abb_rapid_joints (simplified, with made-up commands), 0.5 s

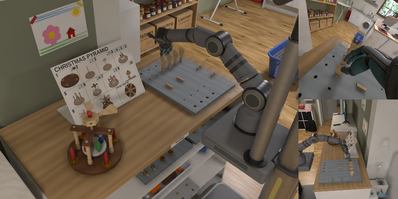R joints -3 48 0 61 -43 61 118, 658 -74 138, 34 2 -94, 1 -100 -2, 18, tips 13 24 105, 20 54 105, 5 55 105. Torso joints 585. Base. Camera -309 976 971, 56 -54 -63, -69 -72 1
MoveAbsJ [-2.9,48.3,0.2,61.3,-43.4,60.6,117.8], v10, fine, tool0;
g_MoveTo 17.6;
Set_thumb [12.7,24.1,104.5];
Set_index [19.8,54.2,105.4];
Set_middle [5.4,54.5,105.3];
Set_torso [584.9];
Set_base [0.0,0.0,0.0];

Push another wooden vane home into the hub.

MoveAbsJ [-3.2,48.9,-0.3,61.5,-44.1,60.3,118.8], v10, fine, tool0;
g_MoveTo 18.1;
Set_thumb [12.4,23.7,104.8];
Set_index [19.8,54.5,105.9];
Set_middle [5.4,55.1,105.4];
Set_base [0.0,-0.1,0.0];
